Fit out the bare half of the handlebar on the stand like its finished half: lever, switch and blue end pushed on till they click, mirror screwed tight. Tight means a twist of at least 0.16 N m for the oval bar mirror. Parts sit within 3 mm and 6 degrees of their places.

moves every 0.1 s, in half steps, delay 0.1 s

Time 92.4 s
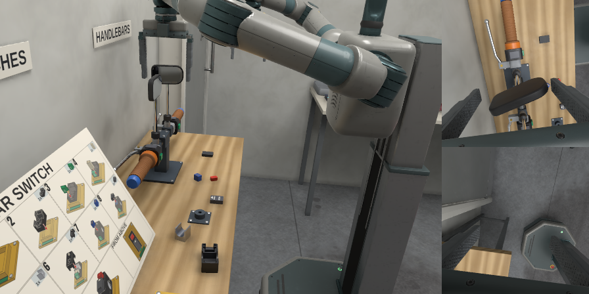C523 R532568658500600500600500491128e601519704 L459567538501600499600499491128e503515467

L537496549
L565498566
L590498560e502486520
L609498527e508482485
L616496489
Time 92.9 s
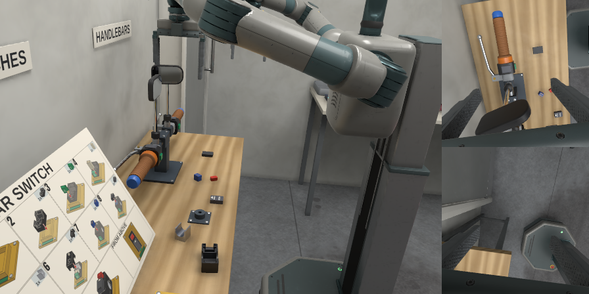C523 R532568658500600500600500491128e601520704 L470567548500600499600500491128e503514471

L604498451
L583498426
L547498410
L513498402
L473498408e518514429
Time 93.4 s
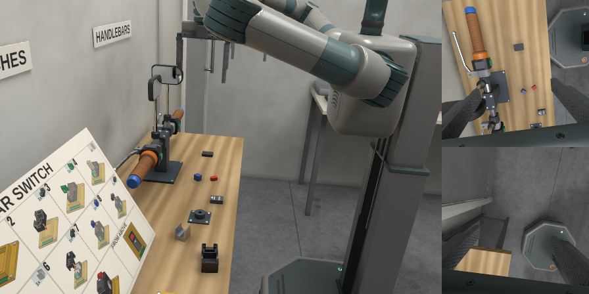C523 R532568657500600500600500491128e601519704 L487567537499600500600501491128e506512457

L442498424e511514455
L417498457e498512494
L407500492e485512532
L415500535e475508569
L432500565e473504588
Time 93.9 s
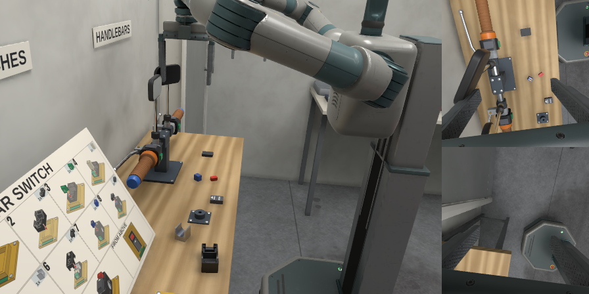C523 R532568657500600500600500491128e601519704 L474567527501600500600499491128e508514449

L469500587e477498593
L506498592
L547498582
L576498560
L593498523
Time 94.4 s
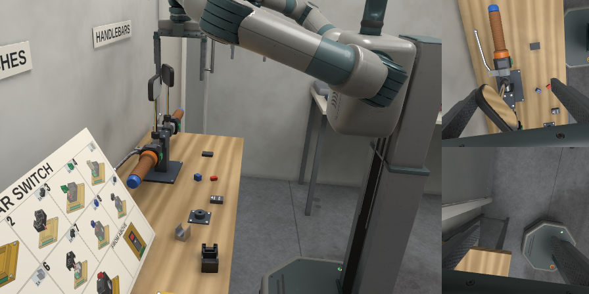C523 R532568658500600500600500491128e601519704 L471567544501600499600499491128e504514466

L596498486e511488463
L582498447
L559498421
L522498405
L486498404
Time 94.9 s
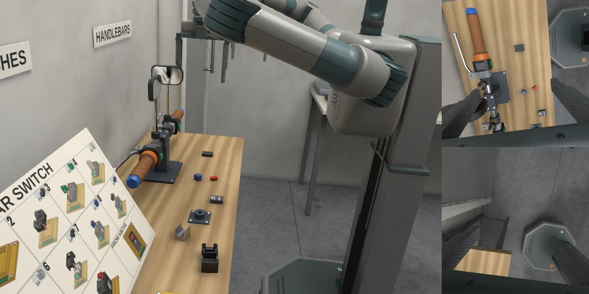C523 R532568657500600500600500491128e601519704 L487567538499600500600500491128e506512458

L448498420
L422498447
L410498486e489508524
L410500522
L430500558
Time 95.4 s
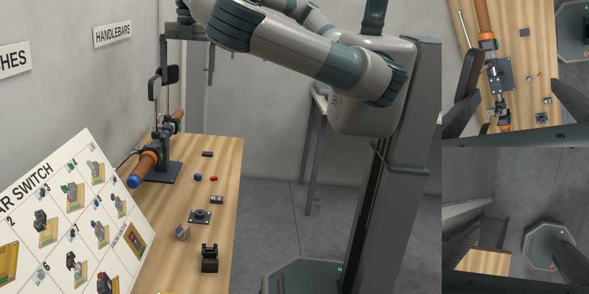C523 R532568657500600500600500491128e601519704 L477567526501600500600499491128e508515449

L453500576
L478498564
L492498536
hold
hold
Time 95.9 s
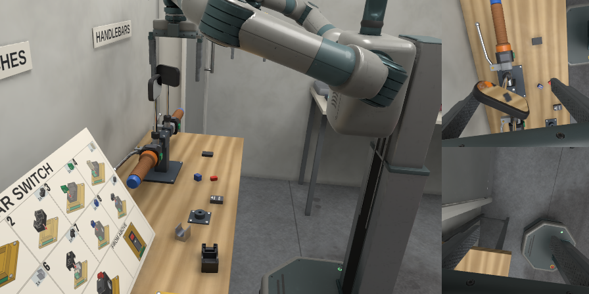C523 R532568658500600500600500491128e601519704 L467567538501600499600499491128e504515463

hold
hold
L521498527
L543498551
L572498557e501486529
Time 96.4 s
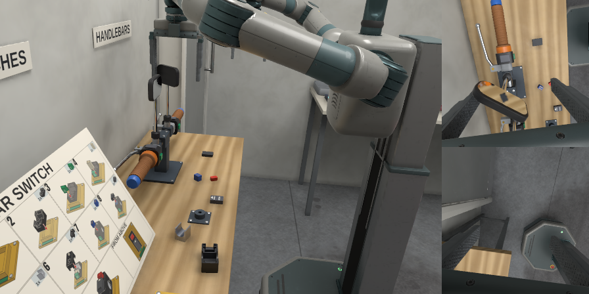C523 R532568657500600500600500491128e601519704 L468567540500600500600500492128e504515464

L591498536
L595498495
L590498459
L565498425
L534498408
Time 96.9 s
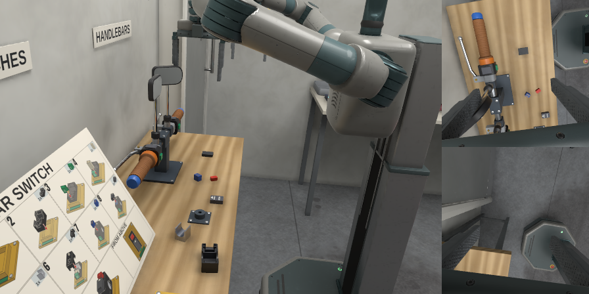C523 R532568658500600500600500491128e601519704 L485567543499600499600500491128e505512463

L495498405e519510421
L460498414
L429498441
L411498471
L409500512
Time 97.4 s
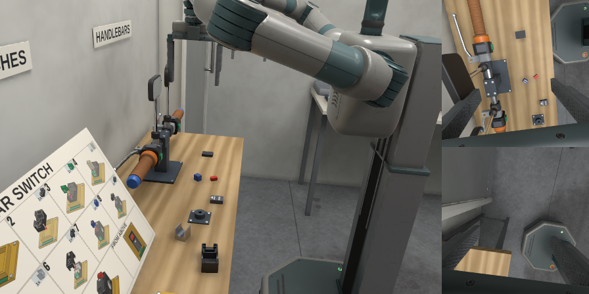C523 R532568657500600500600500491128e601519704 L480567527500600500600500491128e508514448

L420500546
L450500574e476498591
L483498591e483490591
L524498589
L558498576
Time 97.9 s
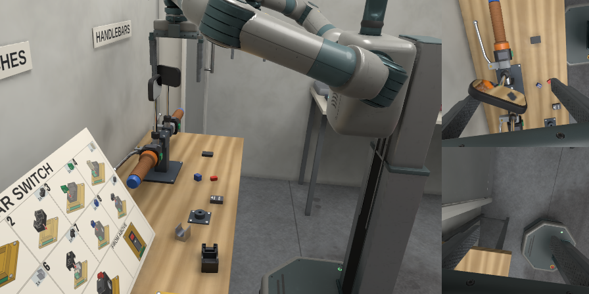C523 R532568657500600500600500491128e601519704 L468567538501600499600499492128e504515462

L585498543
L597498509
L590498467
L576498436e517496428
L542496413e522500416
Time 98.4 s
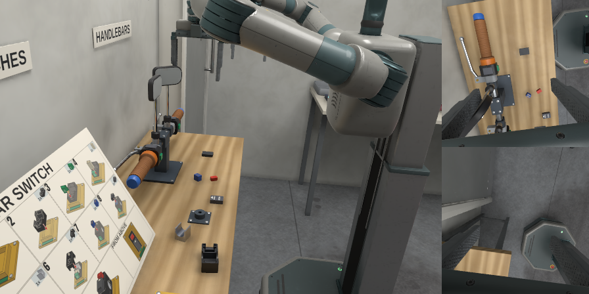C523 R532568657500600500600500491128e601519704 L484567544500600499600500491128e504513464

L509498403e522506416
L468498412
L438498429
L423500461
L420500494
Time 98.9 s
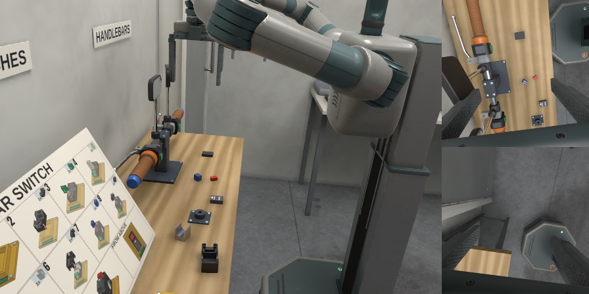C523 R532568657500600500600500491128e601519704 L481567527500600500600500491128e508514448

L435500520
L451498532
L472498532
L484498524
L487498504
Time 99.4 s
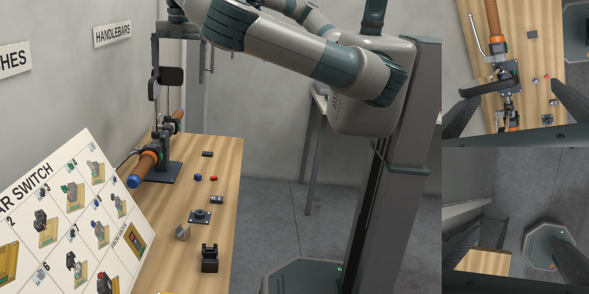C523 R532568658500600500600500491128e601519704 L470567531501600500600499491128e505516455

L482498483
L472498471
L462498474e500502500
L460498498
L462498527501500502500
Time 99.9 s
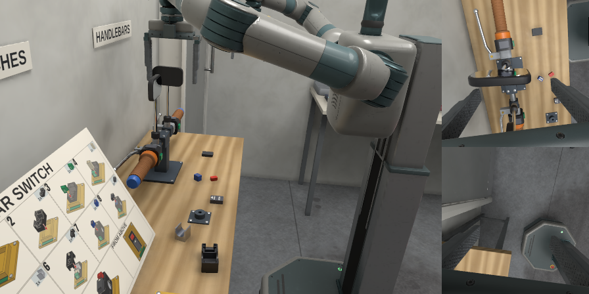C523 R532568657500600500600500491128e601519704 L464567529501600500600499491128e505517456

L478498549
L492500555
L502498539
L504498520
hold
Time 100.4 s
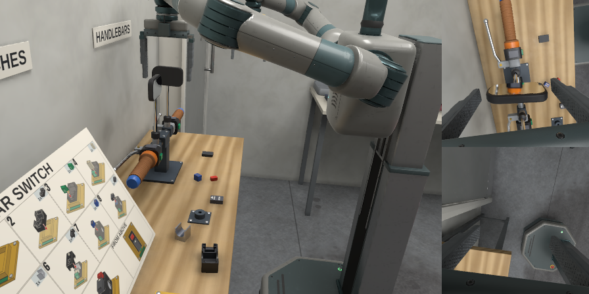C523 R532568658500600500600500491128e601519704 L460567538500600500600500491128e503516465

hold
hold
hold
L504502499500510500484
L503502497500520500460
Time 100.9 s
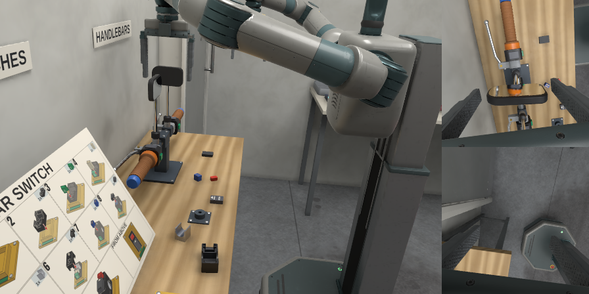C523 R532568657500600500600500491128e601519704 L460567538500600500600500491128e503516466

L503502497500520500460
L501502496500512500490
L501502496500504500490
L499502496500506500490
L499502496500536500500e499502504
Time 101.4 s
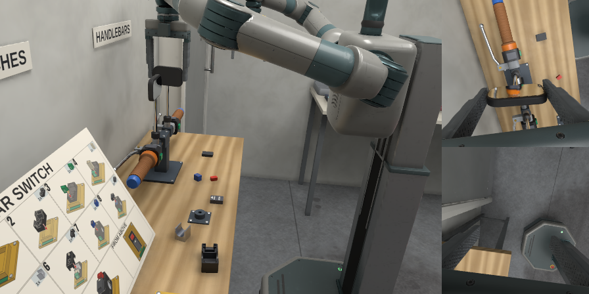C523 R532568657500600500600500491128e601519704 L461567538500600500598500482100e503517466

L499502496500572500500
L499502496500600500500
L499502496500612500500
L497502497500616500500e495512506
L497500497500618500500
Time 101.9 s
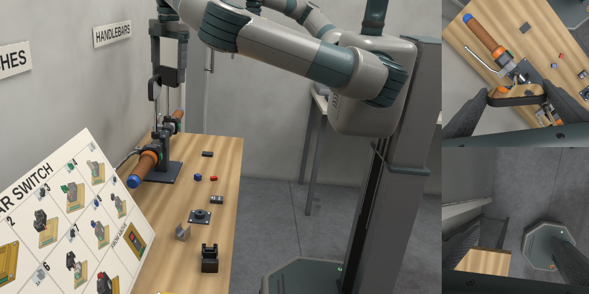C523 R533568657500600500600500491128e601519704 L461567538500600500573500432100e502519466

L495500497500618500500
L496500499500612500500e498502507
L494500500500592500500e502488506
L494500502500568500500
L492500502500546500500
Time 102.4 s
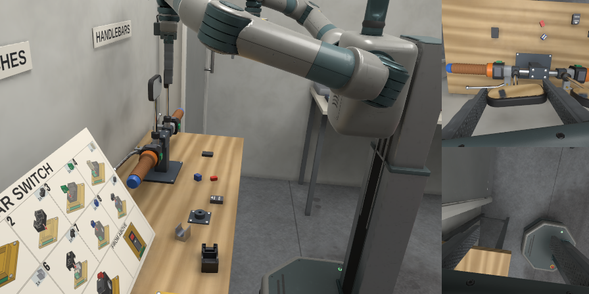C523 R533568657500600500600500491128e601519704 L461567537500600500506500400100e502520466

L492500502500534500500
L493500504500522500500
hold
hold
hold
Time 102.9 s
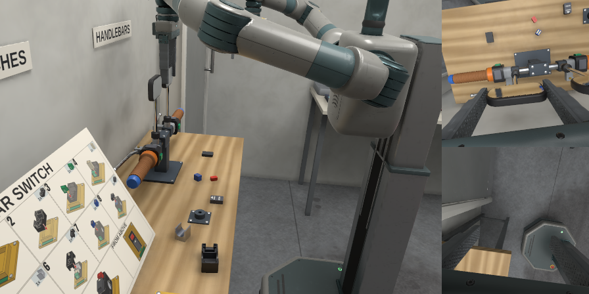C523 R532568657500600500600500491128e601519704 L461567537501600500493500400099e502519466

L495500504501508502500
L495500504501502502517
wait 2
L504498499
L507492496500502500503
L506468494e505480509
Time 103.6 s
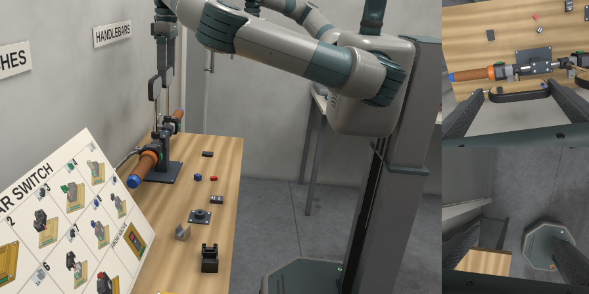C523 R532568658500600500600500491128e601519704 L460568538500600500493500400116e502519466

L503442497500500500506e510462518
L502412499e520432523
L502398499500500500503e524424530
L504400499e528422529
L503418497e525434528
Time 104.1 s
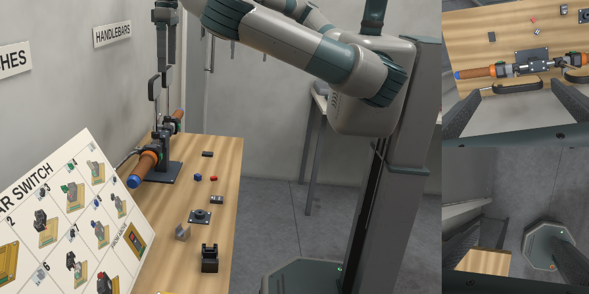C523 R532568657500600500600500491128e601519704 L460556538500600500492500400128e505510469

L503446497
hold
hold
hold
hold
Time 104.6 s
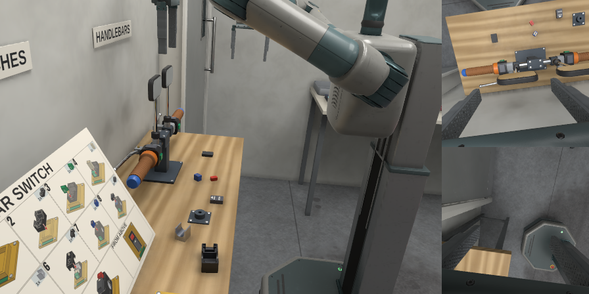C523 R532568657500600500600500491128e601519704 L460545538500600500492500400128e508501472

L503498497
hold
hold
hold
hold
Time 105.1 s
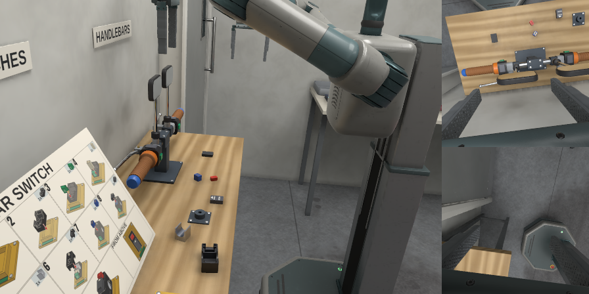C523 R532568657500600500600500491128e601519704 L460545538500600500492500400128e508501471

hold
hold
hold
hold
hold
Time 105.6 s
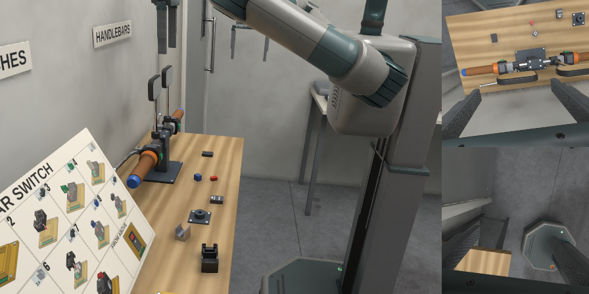C523 R532568657500600500600500491128e601519704 L460545538500600500493500400128e508501471

done
